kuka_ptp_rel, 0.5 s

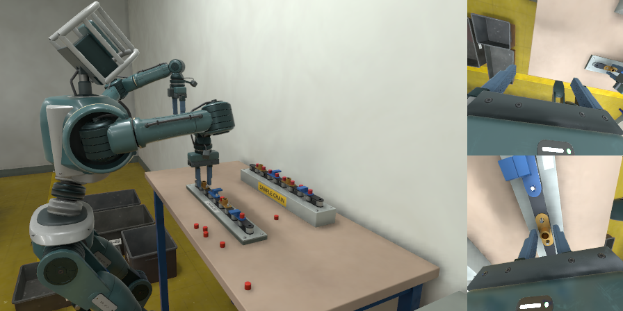R joints 99 10 -107 95 -83 74 -8, 412 22 902, 1 1 -100, -100 -1 -1, 32. L joints 128 64 -104 96 109 -108 32, 421 365 1130, 0 0 -100, 0 -100 0, 110. Torso joints 371. Base. Camera 3 -1126 1316, 41 88 -25, 91 -42 0

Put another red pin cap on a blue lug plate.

R: PTP_REL {A1 4.86, A2 11.95, A3 -0.02, A4 11.40, A5 1.61, A6 1.29, A7 -1.77}
